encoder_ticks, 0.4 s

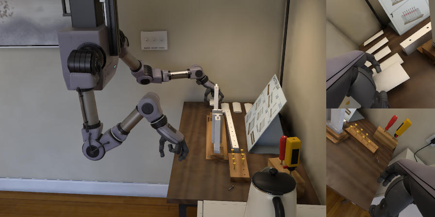R joints -3 2 138 -1 -106 0, 370 -287 156, -13 -5 -99, 99 0 -13, 54, tips 15 12 124, 24 81 126, 5 81 125, -11 40 66, -27 38 59. L joints 17 39 71 43 -56 -10, 540 577 47, 0 0 -100, -100 -7 0, 25, tips 15 -19 109, 24 -76 110, 5 -44 65, -12 -42 57, -27 -39 53. Torso joints 523. Base. Camera 503 -1520 853, -12 92 -37, 99 12 -3
2019,2076,3623,2042,838,2043,54,15,12,124,24,81,126,5,81,125,-11,40,66,-27,38,59,2245,2495,2855,2536,1415,1938,25,15,-19,109,24,-76,110,5,-44,65,-12,-42,57,-27,-39,53,523,0,0,2048

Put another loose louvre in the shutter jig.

2018,2076,3623,2042,839,2043,54,15,12,124,24,82,126,5,82,125,-11,40,66,-27,38,59,2244,2502,2867,2540,1406,1946,10,16,-28,107,23,-69,108,5,-45,63,-12,-42,56,-27,-39,52,523,0,0,2048
